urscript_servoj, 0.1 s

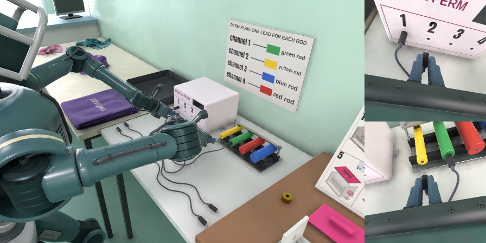R joints 92 13 -119 79 -145 54 98, 658 -51 859, 80 0 -60, 1 -100 1, 12. L joints 96 35 -125 91 -152 44 98, 652 204 859, 80 1 -60, 1 -100 0, 12. Torso joints 343. Base. Camera 73 -695 1481, 48 70 -53, 82 -57 -1
servoj([1.6045, 0.2334, -2.0685, 1.3857, -2.5255, 0.9381, 1.7161]) # right
rq_move(227) # right
servoj([1.6814, 0.6166, -2.1774, 1.5855, -2.6586, 0.7634, 1.7187]) # left
rq_move(227) # left
set_torso([0.343])
set_base([0.000, 0.000, 0.0000])

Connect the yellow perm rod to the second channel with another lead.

servoj([1.6030, 0.2303, -2.0674, 1.3749, -2.5216, 0.9339, 1.7111]) # right
rq_move(255) # right
servoj([1.6805, 0.6144, -2.1764, 1.5792, -2.6550, 0.7610, 1.7167]) # left
rq_move(255) # left
